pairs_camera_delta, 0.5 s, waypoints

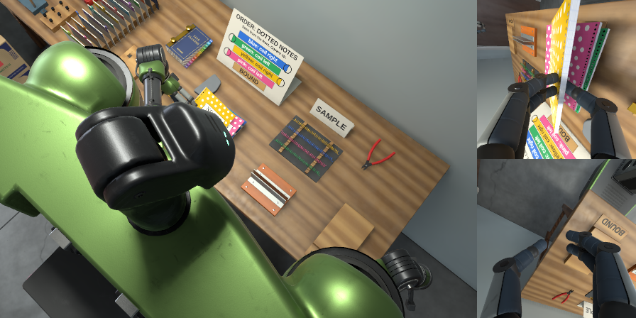R 450 342 1127, 1 35 94, -99 -9 5, 29, tips 0 -24 145, 12 23 147, -12 23 147. L -163 -170 1356, 62 65 45, -51 -10 85, 3, tips 0 16 142, 12 -4 145, -12 -4 145. Base. Camera 1336, -1 -35 -94

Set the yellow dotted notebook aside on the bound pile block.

R: position x=+0 y=+0 z=+0 grip=-1 thumb thumb_x=+0 thumb_y=+0 thumb_z=+0 index index_x=+0 index_y=+0 index_z=+0 middle middle_x=+0 middle_y=+0 middle_z=+0 | L: position x=+60 y=+26 z=-84 rotation rx=-0.8 ry=-1.2 rz=-3.5 grip=-3 thumb thumb_x=+0 thumb_y=-15 thumb_z=-6 index index_x=+0 index_y=+18 index_z=-9 middle middle_x=+0 middle_y=+17 middle_z=-9 | base forward=+0 left=+0 turn_left=+0.0
